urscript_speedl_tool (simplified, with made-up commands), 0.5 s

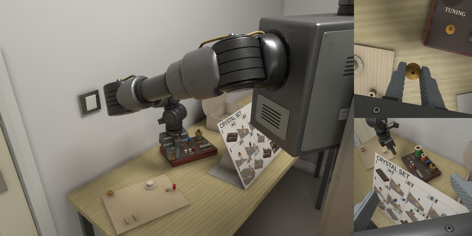R 402 308 1074, -84 54 1, -8 -14 99, 110. L -38 613 952, -8 98 16, 90 0 44, 22. Base. Camera 709, -1 42 91, 100 3 0

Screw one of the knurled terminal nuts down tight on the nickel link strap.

right: speedl(in_tool([0.000, 0.000, 0.000, 0.00, 0.00, 0.00]), a=5)
right: rq_move(0)
left: speedl(in_tool([0.091, 0.159, 0.012, -0.10, -0.10, 0.67]), a=5)
left: rq_move(217)
set_base([0.000, 0.000, 0.000])
